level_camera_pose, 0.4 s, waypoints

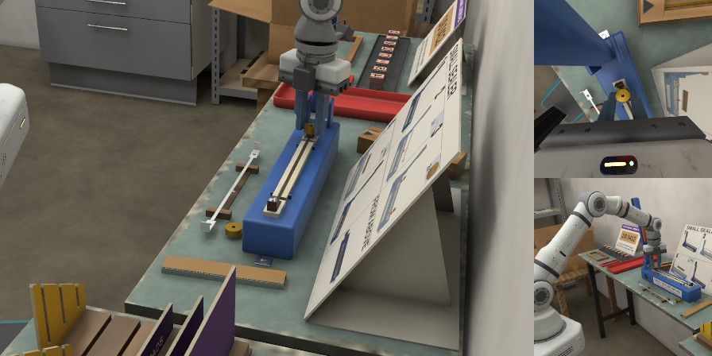R 93 503 1133, -1 100 1, 85 1 -53, 25. Base. Camera 592, 2 47 88, 100 -4 0
R523626533499600501585501447025 B500500500

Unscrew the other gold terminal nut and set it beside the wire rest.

R524626533499600501592501539020
